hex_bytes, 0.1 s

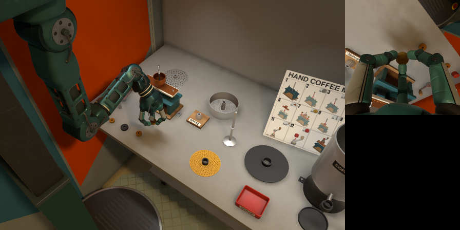R -99 910 768, 0 100 0, -90 0 43, 22, tips 0 -20 152, 17 10 152, -16 9 152. Base. Camera 1774, -2 75 66, 100 2 0

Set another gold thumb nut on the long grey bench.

86C7F28EB800812813F458008008007F37F37F3800800800800800800
